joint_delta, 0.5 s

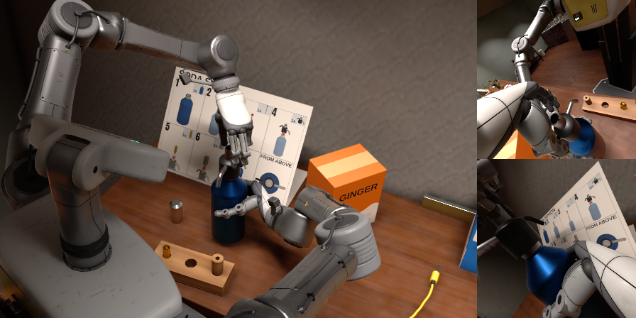R joints 83 9 -107 53 -139 -35 -49, 573 270 125, -58 77 -26, 80 60 1, 77, tips 10 -1 133, 25 94 136, 8 91 137, -10 96 132. L joints 101 71 -118 87 -24 65 78, 582 256 278, 0 0 -100, 30 95 0, 68, tips 12 -9 134, 26 -93 136, 7 -92 136, -11 -43 72. Torso joints 811. Base. Camera -215 -567 1212, 54 54 -64, 72 -69 3

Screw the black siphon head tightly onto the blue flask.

R503501499503501503500485t491531498i498481500m499475494r500494500 L477494502501497482485488t501494500i500505500m500506500r500500500 B500500500
